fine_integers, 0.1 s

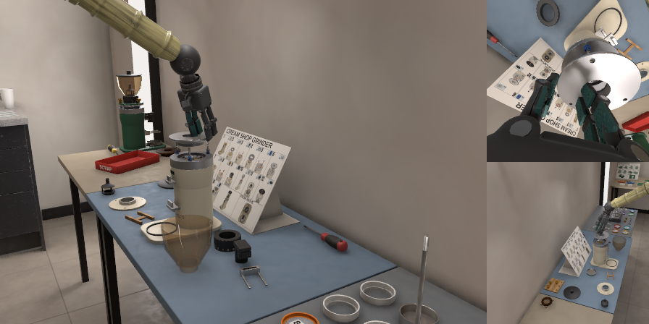R 866 -4 324, 25 24 -94, -68 73 1, 43. Base. Camera 588 -1311 594, 28 92 -27, 95 -30 -1
86564,-405,32374,-10260,26186,1902,4304,0,0,0

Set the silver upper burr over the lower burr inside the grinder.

86588,-423,31447,-10251,26194,1974,3339,-20,0,-1
